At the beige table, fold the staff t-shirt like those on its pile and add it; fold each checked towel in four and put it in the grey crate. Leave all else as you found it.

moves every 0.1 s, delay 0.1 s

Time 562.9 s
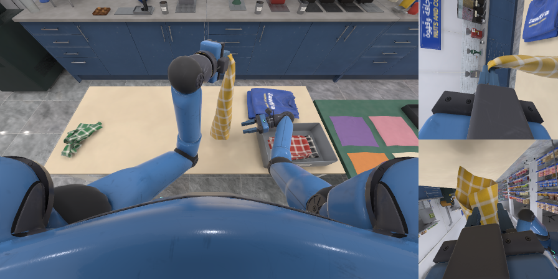C562 R547670356405530492508501400040e573639288 L514570364545530584490595471003e477629297 E500562

hold
hold
hold
hold
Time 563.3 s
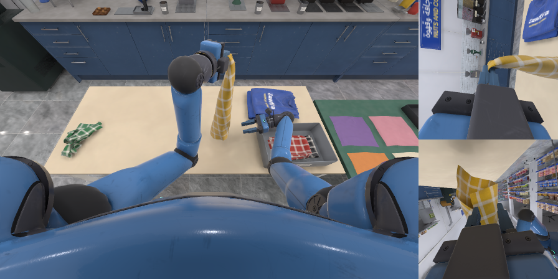C562 R547670356405530492508501400040e573639288 L514570364545530584490595471003e477629297 E500562

hold
hold
hold
hold
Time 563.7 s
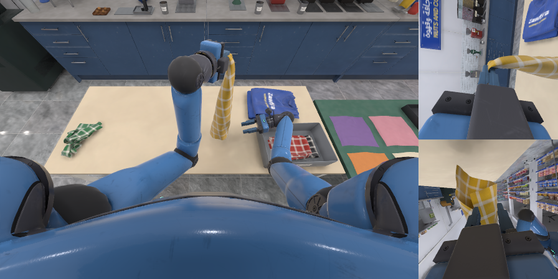C562 R547670356405530492508501400040e573639288 L514570364545530584490595471003e477629297 E500562

hold
hold
hold
hold
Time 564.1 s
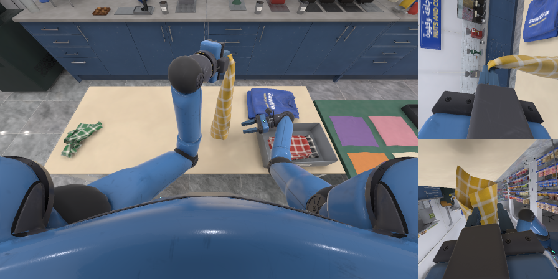C562 R547670356405530492508501400040e573639288 L514570364545530584490595471003e477629297 E500562

hold
hold
hold
hold
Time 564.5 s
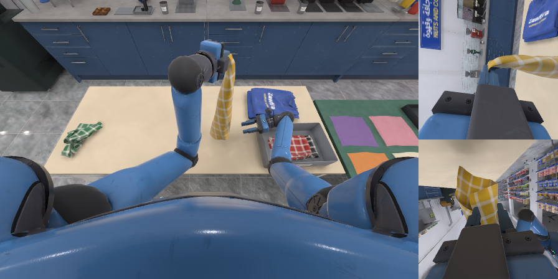C562 R547670356405530492508501400040e573639288 L514570364545530584490595471003e477629297 E500562

hold
hold
hold
hold
R499500500500499500500 L499500499500502500500
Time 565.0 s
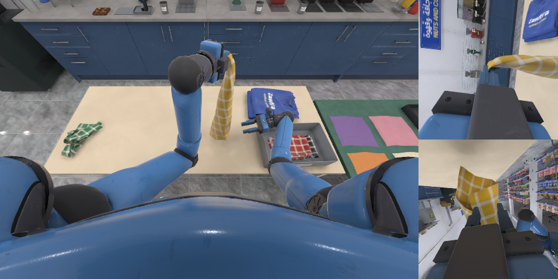C562 R547670356405530492508501400040e573639288 L514570364545530584490595471003e477629297 E500562

L499499499500505500500
R498500501500499500500 L498499500500508500500
R497500501 L497500500500510500500
R497501501500499500500 L497500499500511500500
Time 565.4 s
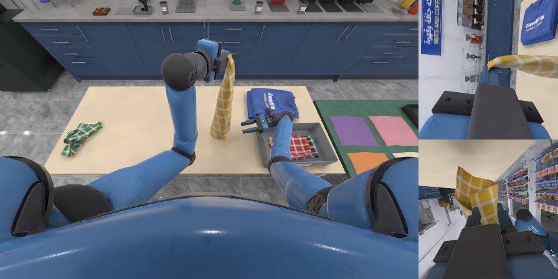C562 R547671357405529491510501400040e573639289 L513570364552530580488595472003e474629299 E500562

R497501501 L497499499500511500500
R498500501500499500500 L497499498500511500500
R498500500500498500500 L498500498500511500500
R498501500 L498499499500511500500
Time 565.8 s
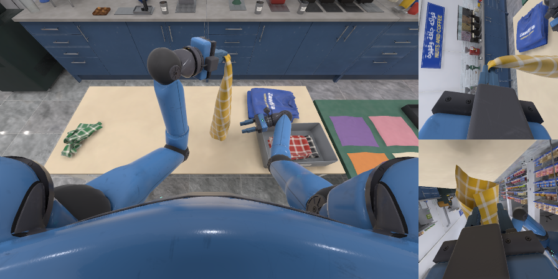C562 R546671357405529489511501401040e573638290 L512570363565531570483595474003e468629302 E500562

R497501501500499500500 L497499499500511500500
L497499498500511500500
R498500500500499500500 L497499498500511500500
R498500500 L497499498500510500500
